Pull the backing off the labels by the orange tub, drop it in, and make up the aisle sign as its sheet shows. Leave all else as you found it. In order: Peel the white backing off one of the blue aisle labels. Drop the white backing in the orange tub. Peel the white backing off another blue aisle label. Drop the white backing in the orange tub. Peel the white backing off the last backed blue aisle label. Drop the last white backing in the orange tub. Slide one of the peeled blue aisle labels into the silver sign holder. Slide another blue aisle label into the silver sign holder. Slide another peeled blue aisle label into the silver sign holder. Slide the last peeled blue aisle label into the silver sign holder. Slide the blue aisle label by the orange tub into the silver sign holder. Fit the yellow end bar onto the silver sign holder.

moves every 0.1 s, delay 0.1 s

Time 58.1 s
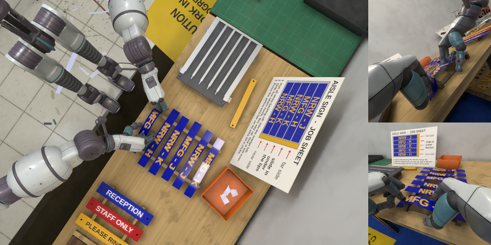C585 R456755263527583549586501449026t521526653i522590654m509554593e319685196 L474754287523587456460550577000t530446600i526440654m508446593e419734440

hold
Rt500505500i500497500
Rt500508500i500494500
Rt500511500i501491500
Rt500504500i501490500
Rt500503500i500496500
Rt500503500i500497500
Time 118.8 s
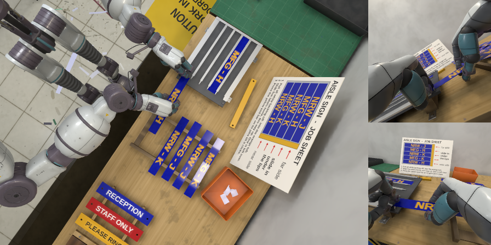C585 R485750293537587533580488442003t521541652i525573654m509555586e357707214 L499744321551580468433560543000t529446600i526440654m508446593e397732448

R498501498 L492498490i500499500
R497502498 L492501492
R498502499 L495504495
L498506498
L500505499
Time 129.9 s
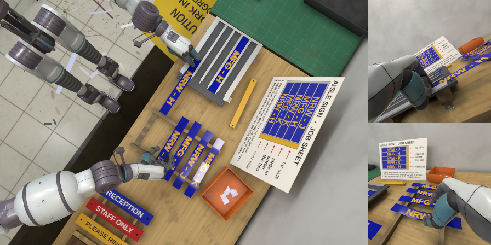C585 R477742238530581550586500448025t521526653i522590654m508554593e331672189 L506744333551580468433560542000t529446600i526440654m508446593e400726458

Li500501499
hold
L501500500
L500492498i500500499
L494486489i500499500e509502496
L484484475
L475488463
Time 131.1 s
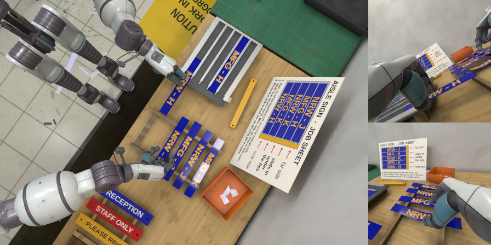C585 R477742238530581550586499448025t521526653i522590654m508554593e331672189 L490738307551580468432560542000t529446600i526441653m508446593e394740433

L468500453e480515455
L468500453e484512457
L471504458e498508469
L477512466e505505481
L486517478e508502493
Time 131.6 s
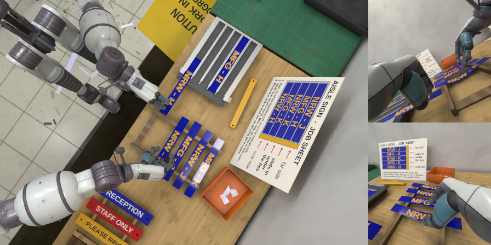C585 R477742238530581550586500448025t521526653i522590654m508554593e331672189 L475740283551580469432560543000t529446600i526441653m508446593e389745414

L494520491e503500501
L501518503
L506510511
L511502517
L515500522
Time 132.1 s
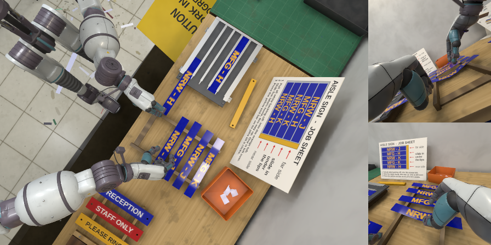C585 R477742238530581550586500448025t521526653i522590654m508554593e331672189 L474747282551580468432560543000t529446600i526441653m508446593e390745417

L518501526
L518501527e514492528
L518501526e515491528
L518500526
L517500526
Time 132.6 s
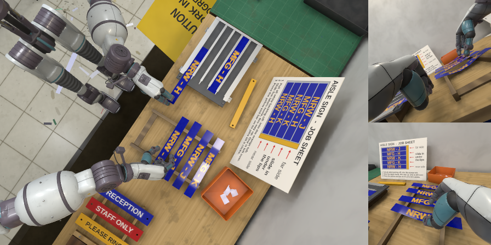C585 R477742238530581550586500448025t521526653i522590654m508554593e331672189 L482747294551580468432560543000t529446600i526441653m508446593e396741428

L517501526
L517501526
L518500526e512487526
L516501524
L514501520
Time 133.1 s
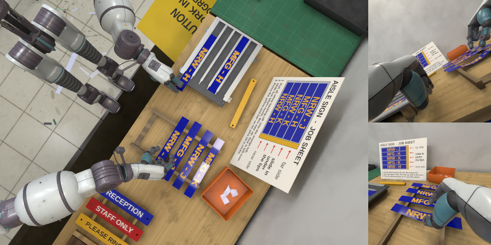C585 R477742238530581550586500448025t521526653i522590654m508554593e331672189 L491746309551580468432560543000t529446600i526441653m508446593e402734444

L509500514
L505497508
L502495504
L502495503
L503497503i500498501
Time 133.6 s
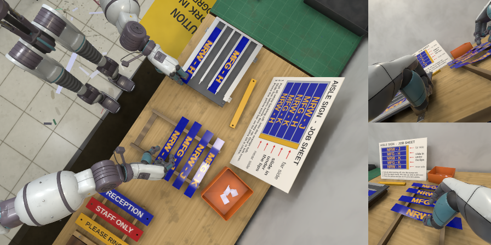C585 R477742238530581550586500448025t521526653i522590654m508554593e331672189 L495745314551580468432560543000t529446600i526441653m508446593e403732448

L504500505
L504501507
L505502508i499500500
L506503509
L507503510i500502499
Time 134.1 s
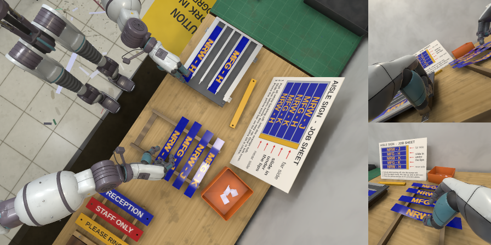C585 R477742238530581550586500448025t521526653i522590654m508554593e331672189 L497744317551580468432560543000t530445600i525438654m508446593e404730451

L507503511e505493511
L506504510i500503499
L504499507i501505498
L502491502i501506498
L501483500i500504499
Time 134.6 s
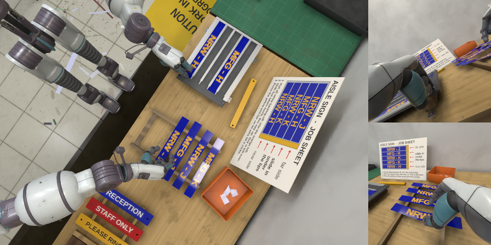C585 R477742238530581550586500448025t521526653i522590654m508554593e331672189 L499744322551580468432560543000t530445600i526441653m508446593e407727455

L500479498i500501500
L500483499i500498501
hold
L500498500
hold
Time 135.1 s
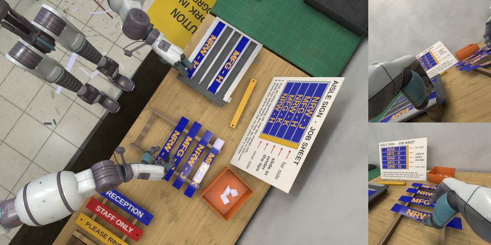C585 R477742238530581550586500448025t521526653i522590654m508554593e331672189 L499737321551580468432560543000t530445600i526440654m508446593e410727455

hold
L501500492501504501500
L502500482501508501500
L505500470502513502500e549488496
L506501461503516503500e563483492
L508499456504519503500
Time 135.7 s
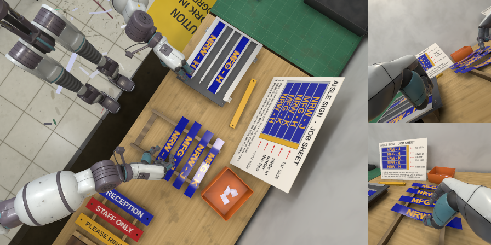C585 R477742238530581550586500448025t521526653i522590654m508554593e331672189 L500737312545582464437558552000t530445600i526440654m508446593e427723453

L507499455503520503500
L507500454503520504500
L505502454503519504500e556480473
L499510454502516503500e534496466
R500501501 L491519456501511502500
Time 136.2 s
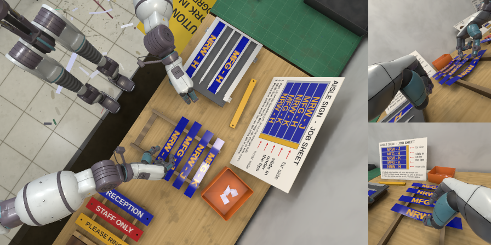C585 R477742238530581550586500448025t521526653i522590654m508554593e331672189 L503737288528586457455551573000t530445600i526440654m508446593e455715441

R502505505501500501500 L486524465500506502500
R505508510 L488522476500503501500
R507514514501500501500 L492521488
R508518515500501501500 L497519496
R506518511500501501500 L500518500
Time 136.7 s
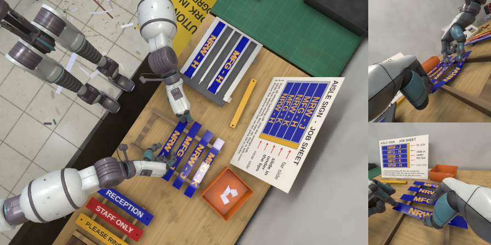C585 R479747242529581551586502448025t521526653i522590654m508554593e335677191 L498749274523587456460550577000t530445600i526440654m508446593e454721431

R503516506 L499515500
R500514502 L499509500
R499511501
R498509501
R499507501
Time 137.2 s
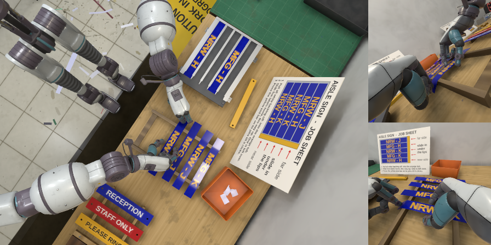C585 R480754245529581551585502448025t521526653i522590654m508554593e336682194 L498753275523587456460550577000t530445600i526439654m508446593e452722431

L500502499i500501499
Li500502499
hold
Li499500500
hold
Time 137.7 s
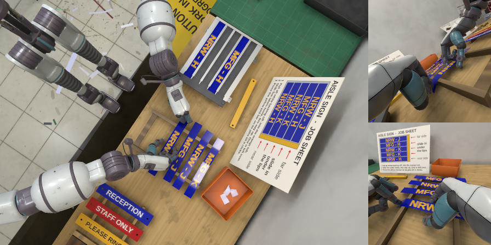C585 R480755245529581551585502448025t521526653i522589654m508554593e336682194 L498754275523587456460550577000t529446600i526440653m508446593e452722431

hold
R500500499 Li500501500
R500499499
hold
Li500502499
hold
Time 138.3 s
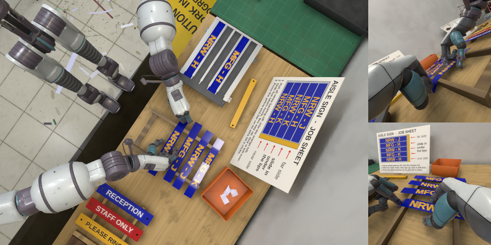C585 R480755245529581551585502448025t521526653i522590654m508554593e336682194 L498753275523587455460550577000t530445600i526440654m508446593e452722431

R500500499 Li500503499
hold
R500501499 Li500503499
R500502500 Li500502499
hold
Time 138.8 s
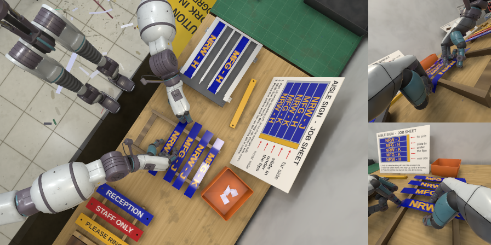C585 R480755245529581551585502448025t521526653i522590654m508554593e336682194 L499753275523587455460550577000t530445600i526441654m508446593e452722431

Li500503499
hold
Li500504499
R500500500 Li500502499
R500499500
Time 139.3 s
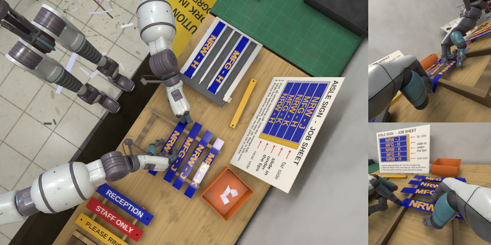C585 R479755245529581551585502448025t522526653i522590654m508554593e336682194 L498753275523587456460550577000t530446600i526441653m508446593e452722431

R500498500t500504500i500498500 Li500501500
Rt500507500i500494500
Rt500510500i501491500
Rt500504500i501490500
Rt500504500i501496500
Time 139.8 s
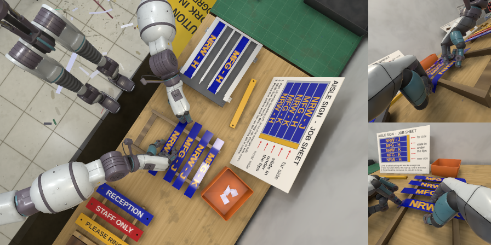C585 R479755245529581551585502448013t522534653i523583655m508554593e336682194 L499753275523587456460550577000t530445600i526440654m508446593e452722431

Rt499503500i500496500
Rt500501500i499500500
Rt500502499i500497499m500500499
Rt500501499m500500497
Rt500502500i500497500m500500496
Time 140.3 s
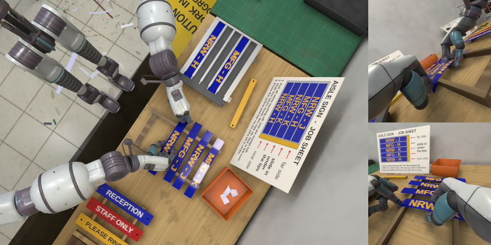C585 R479755245529581551585502448008t522538653i523578654m508554592e336682194 L499753275523587455460550577000t530445600i526441654m508446593e452722431

Rt500501500i500498500m500500496
hold
Rt500501500i500498500m500500498
hold
Rt500501500
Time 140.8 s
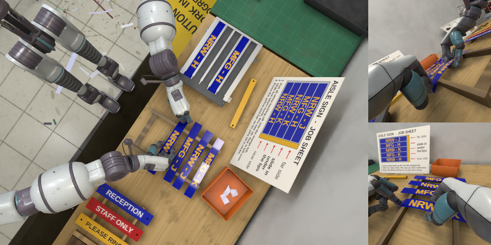C585 R479755245529581551585502448006t522539653i524576654m508554587e336682194 L498753275523587455460550577000t530445600i526441654m508446593e452722431

Rt500502500i500498500
hold
Rt500501500i500499500
Rm500500501
Rm500500502 L501498501
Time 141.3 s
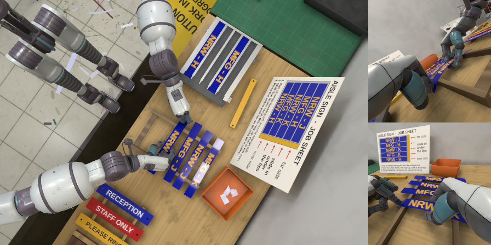C585 R479755245529581551585502448005t522539653i524576655m508554587e336682194 L498753275523587455460550577000t530445600i526441654m508446593e452722431

Rt499500500 L503490504
R501496500m500500502 L507477510
R501489500m500500502e501491496 L512465518
R501480501t500501500 L516461527500498500500i500499500
R501472503 L519464534499494499500i500499500
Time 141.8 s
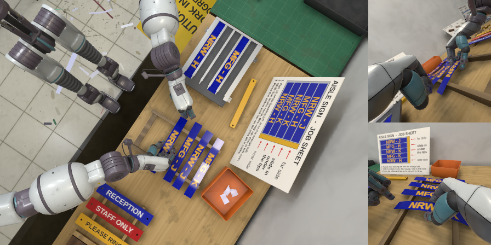C585 R480750245529581550585502448005t521539653i524575655m508554590e336679192 L503740281524586456459550576000t530445600i526441653m508446593e457715438

R503462508m500500501 L520477539498490499500
R506452511 L520489541497486498500i500501500
R508447514e511481492 L520497543497482497500i500502499e460515521
R510446516e515480493 L519501543497481497500i500501500
R514453523499500500500e521488497 L520501542497480497500i500501500
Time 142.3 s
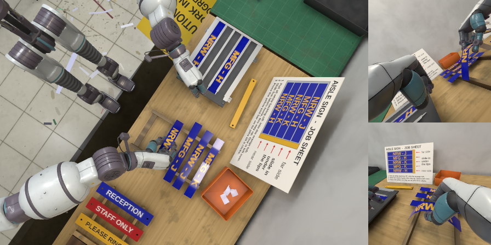C585 R483727250529581550585502447005t521539653i524575655m508554591e340672189 L513734303537583459444555562000t530445600i526442653m508446593e444717450

R520465534499500499500e531501503 L521501542497480496500i500499500
R525480544498500498500e540514509 L518503537498482497500
R528490549498500497500e544521515 L514503528498487497500i500499500
R530494550497501496500e546523520 L509500517499491498500
R530498550497501496500e547523523
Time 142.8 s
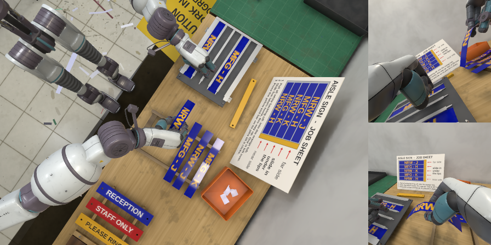C585 R495715272533582548585497447005t521539653i524575655m508554591e359677195 L521734320550580467433560544000t530445600i526441653m508446593e426724451

R526505545497501497500e541524524
R520514535498501497500e530524522 L500502500
R510523519e511521516
R498532499e491516507
R489534484500500499500e478511499
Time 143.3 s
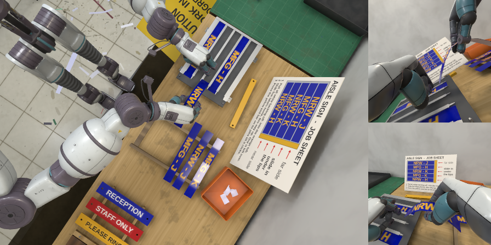C585 R504724286536582545584492446005t521539653i524575655m508554591e370688204 L522734321550580468432560543000t530445600i526441653m508446593e425725451

R485533479e473508496
R487530480e475507497
R491526485e481506499
R493525489
R495523493 L500502500500500500500
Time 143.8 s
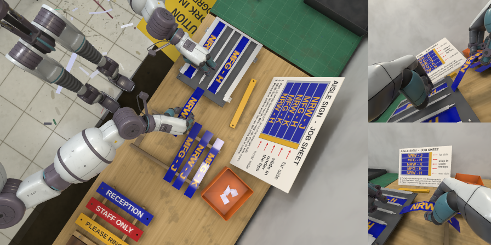C585 R498739277536582545584492447005t521539653i524575655m508554591e360691203 L521734321550580468432560543000t530445600i526441653m508446593e425725451

R497513494 L500499500
hold
R499502500
hold
hold
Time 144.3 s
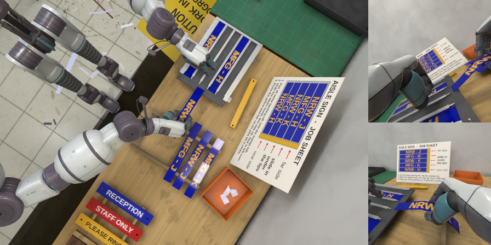C585 R497743276537581545584491447005t521539653i524575655m508554591e358693203 L521734321551580468432560543000t530445600i526441653m508446593e425725451

hold
R501500501500501500500 L497500494
R502501503500502500500 L494501487
R504503507 L489503478
R506504509 L486506473
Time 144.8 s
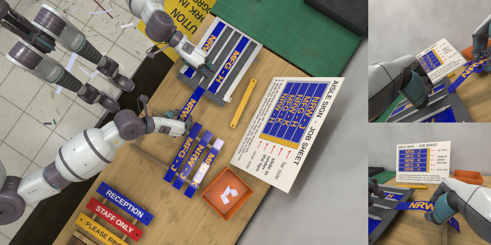C585 R498743277537581544583492445005t521539653i524575655m508554591e359694204 L519735316551580468432560543000t530445600i526441653m508446593e424728446

R507504509 L488511477500500499500
R505504508 L492516485
R503502505 L495517492
L497515497
L499513499
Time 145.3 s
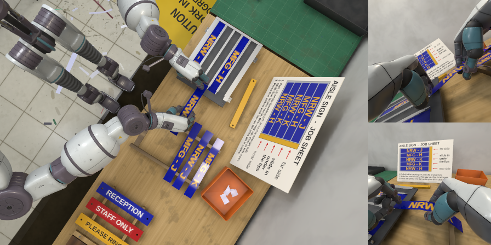C585 R500744281537582544583491445005t521539653i524575655m508554591e362697207 L515742309551580468433560543000t530445600i526441653m508446593e418734438

Rt500499500i500501500 L500513500
L501510500
R499501499t500498500i500501500 L501509501i499496502
R497500495500500501500i500502500e498494495
R495499490501500502500t500497500i499503500e495490491
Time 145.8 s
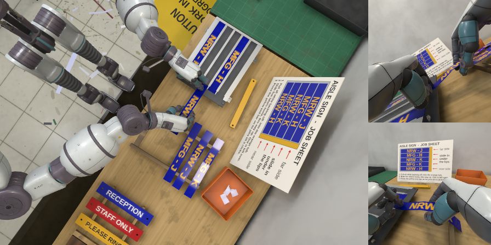C585 R499745280537582544583492445008t521538653i524578655m508554591e361696206 L515745309551579467433561543000t530445600i525438654m508446593e416735438

R493497485501499502500t500495500i499506500e492487488 Li500501500
R491498483502499503500m500500501e490486488
R491497482502499503500i500503500e489485487 Li501504499
R491497482502499503500m500500501 Li501505498
R491498485502499503500t501500500m500500501
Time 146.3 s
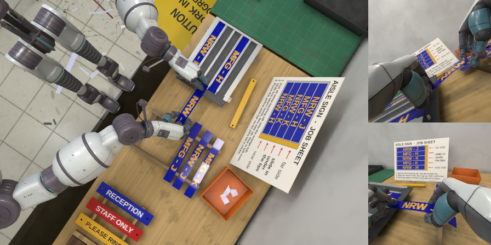C585 R494743272533582547584497446015t521533653i523583655m509554592e356689200 L515745309552579467433561543000t530445600i526439654m508446593e416735438

R494497487501500503500
R497498493 L504509502i501507498
L505510506
R503500502 L508512509i501506498
R505500505 L510514512i501505498e503495509
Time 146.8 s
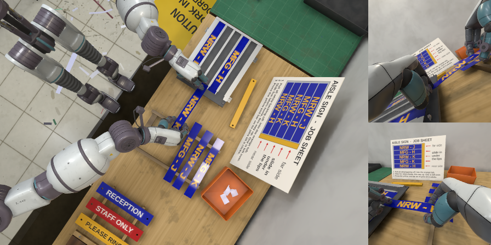C585 R492743269531582548584500446015t521533653i523583655m509554593e354687198 L516745310552579467434561543000t530445600i526438654m508446593e416734439

R507500508 L512516514i501506497e503494511
R508500509 L514517516i501507497
R509500510 L515517518i500508497
R509500510 L516517519i501510497
R510500509 L516516519502499502500i501512496
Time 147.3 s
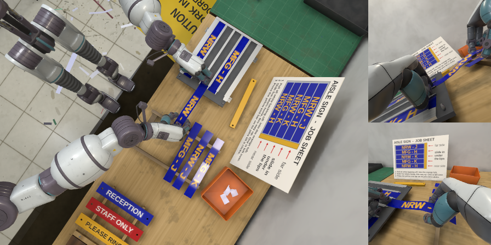C585 R494743274531582548584500446015t521533653i523583655m509554593e358689201 L520746317552578466434562542000t530445600i524431656m508446593e417731445

R509500508 L516515518i502514495
R508500508 L515515517i502515495
R507500506e507500501 L514513517i503517494
R505500504 L511501512i503519494
L505487502i503520493e516491507
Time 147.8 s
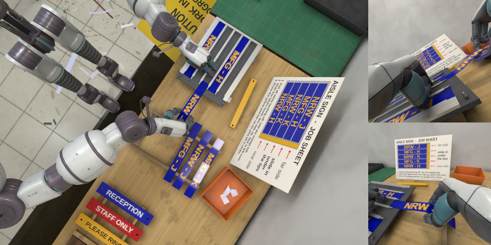C585 R497743277531582548584500446015t521533653i523583655m509554593e362690202 L525745324552579466434562542000t530445600i525435655m508446593e420727451

L493481485i503518493e514499494
L482481471i503513494e507509481
Rt500501500 L478488470i500500501e499513476
L483494477i499495502e497511481
L492498488i499494503
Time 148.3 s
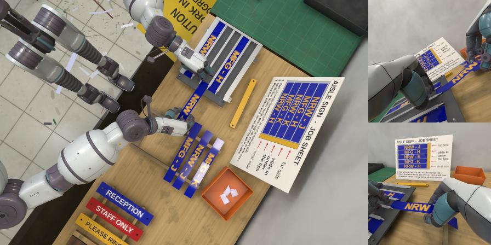C585 R497742277531582548584499446016t521532653i523583655m509554593e362690202 L518737313551579468433561543000t530446600i527447651m508446593e422730444

hold
Rt500502500 L500502500
Li500499500
Li500499500
hold
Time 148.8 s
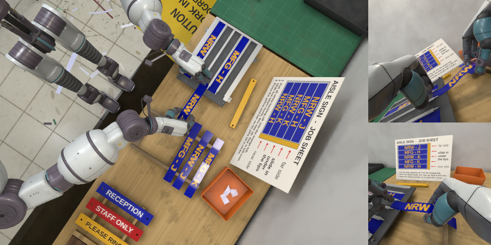C585 R498742277531582548584500446015t521533654i523583655m509554593e362690202 L518738312551580468433561543000t530445600i526442653m508446593e422731443

R500502500t500501499 L500502500i500501500
R500503500 L500503500
L499503500i500499500
hold
hold
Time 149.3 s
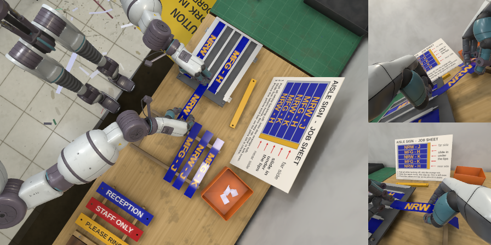C585 R497743277531582548584500446015t522533653i523583655m509554593e362690202 L518738312551580468433560543000t529446600i526440654m508446593e422731443

Li500499500
hold
L498503497
L494506491
L493513489
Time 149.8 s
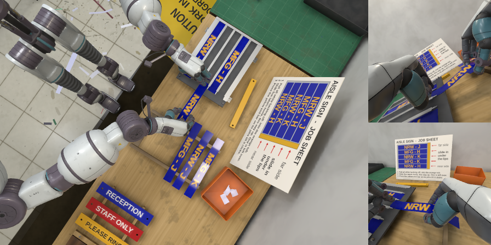C585 R497743277531582548584500446015t522533653i523583655m509554593e362690202 L517739311551580468433560543000t529446600i526441654m508446593e421732441

L496521494
R499501498501499500500t500501501 L501522502
R497501495 L505516509
R496501494501500500500 L508514513i499499500
Rt500500499 L511514514i500501500e504493512
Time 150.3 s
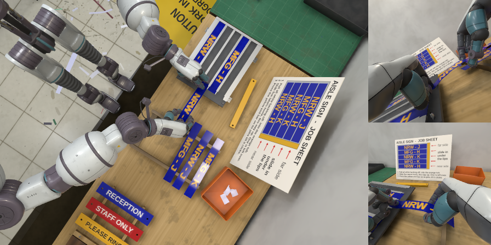C585 R496743276531582549585500447014t522534654i523583655m509554593e360689202 L517745312552579467433561542000t529446600i526437654m508446593e417733441

Rt500499500 L512514515i500503499
Rt500499500 L514515516
L515515516i500506498
L513513514
L510504509
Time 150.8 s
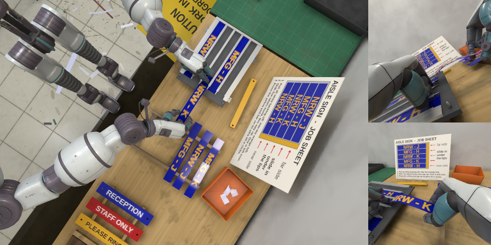C585 R495743276531582549584500446015t521533653i523583655m509554593e360690202 L521745318552579466434562542000t530445600i525436655m508446593e419729447

L505489502i501508498
L499480494i501508497
L493480486i501506498
L491489486i500499501
L493497492i499497501
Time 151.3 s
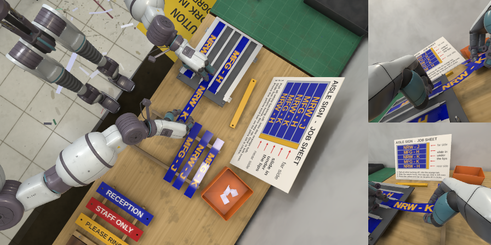C585 R496743276531582549584500446015t521533653i523583655m509554593e360689201 L520738315551580468433560543000t530445600i526441653m508446593e422729445

hold
hold
L501501501
Le504497503
hold
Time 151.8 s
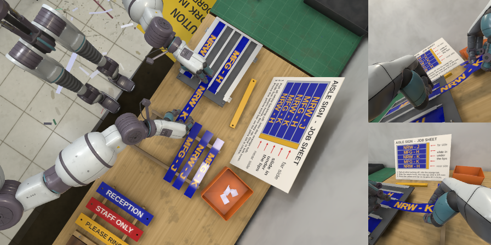C585 R496743276531582549584500446015t521533653i523583655m509554593e360689201 L519738315551580468433560543000t529446600i526440654m508446593e423729445

hold
hold
L496505495500500501500
L493511490
L494522492
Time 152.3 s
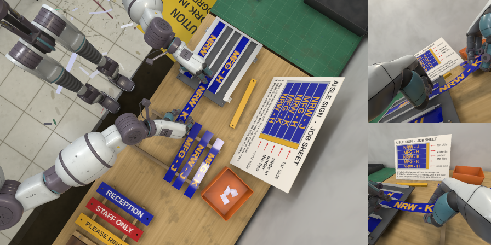C585 R496743276531582549584500446015t521533653i523583655m509554593e360689201 L518740313550580468432560543000t529446600i526440654m508446593e422730443

L499529499
R502500504 L504527506
R506500509 L507524512
R510503513 L513524517i500501500
R513502513 L518523520
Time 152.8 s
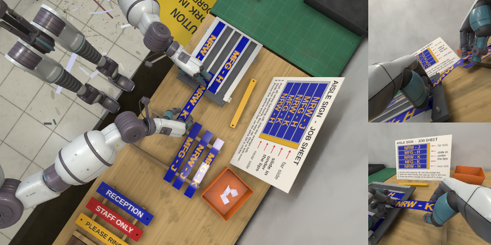C585 R497743278531582549584500446015t521533653i523583655m509554593e362691203 L517745314551579465434562542000t530445600i525434655m508446593e417731444

R513501513 L522522522i501507498
R513499513e514503505 L522521522i501508498e508491514
R512499512 L521520521i501511497
R511499510 L520520521i501512497
R508499505 L521520522i501514496
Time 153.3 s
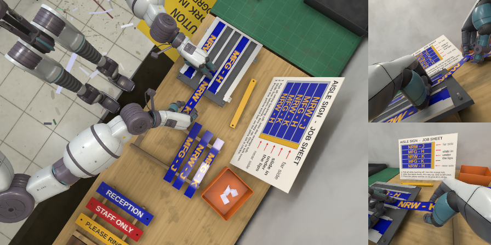C585 R501743285531582549584500446015t521533653i523583655m509554593e368693206 L523746323551578465434562542000t530445599i525429657m508446593e420726452

R506499503 L521519522i502516495
L519514519i502516495
L513506512i503518494
L505492501i503519494
L495480489i503518494e517494499
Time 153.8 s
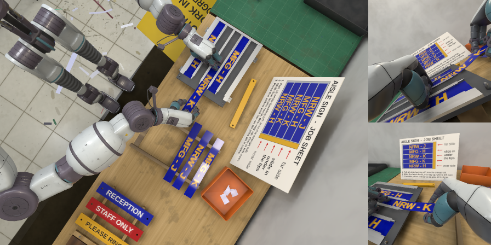C585 R502743286531582549584500446015t521533653i523583655m509554593e369694207 L529744330551579467433561542000t530445600i525437655m508446593e423722457

L483480473i503517494
L475486463i500504499
L475496466i499498501
L483498476i499496501
L492501489
